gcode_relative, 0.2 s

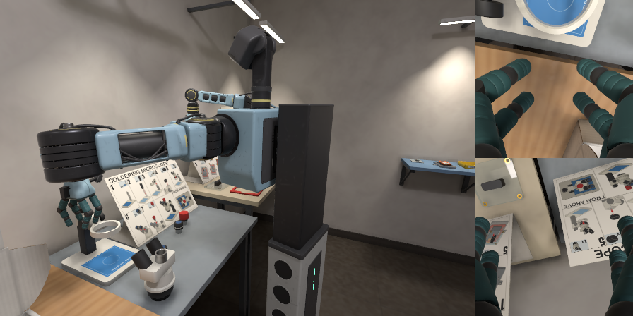R 563 -159 377, 0 0 -100, 0 100 0, 112, tips 19 -66 131, 19 66 131, -19 66 131, -19 -66 131. L 408 427 206, 1 0 -100, -91 -42 -1, 40, tips 19 28 131, 19 -28 131, -19 -28 131, -19 28 131. Base. Camera -373 651 559, 61 -76 -22, -78 -63 1

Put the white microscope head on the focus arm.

T2 G91 G1 X-6.4 Y2.0 Z-1.9 A0.0 B0.0 C0.0 S40.5
